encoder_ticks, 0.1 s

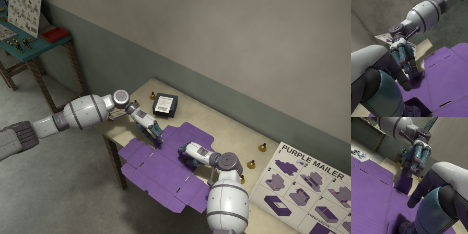R joints 58 27 -45 73 106 -63 -76, 731 -16 842, 2 47 -88, 2 88 47, 18, tips 21 31 153, 23 86 154, 8 54 93. L joints 50 38 -35 82 109 -65 -75, 706 151 866, 7 -47 -88, -12 87 -48, 19, tips 22 -30 153, 23 -86 155, 9 -54 93. Torso joints 514. Base. Camera 224 -346 1809, 52 41 -75, 64 -76 3
2711,2359,1536,2884,3256,1328,1182,18,21,31,153,23,86,154,8,54,93,2619,2484,1652,2981,3286,1313,1197,19,22,-30,153,23,-86,155,9,-54,93,514,0,0,2048

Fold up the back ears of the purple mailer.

2706,2354,1538,2877,3260,1328,1171,27,21,23,154,23,86,154,8,55,93,2638,2471,1644,2972,3271,1313,1211,20,21,-30,153,23,-86,155,8,-54,93,513,0,0,2048
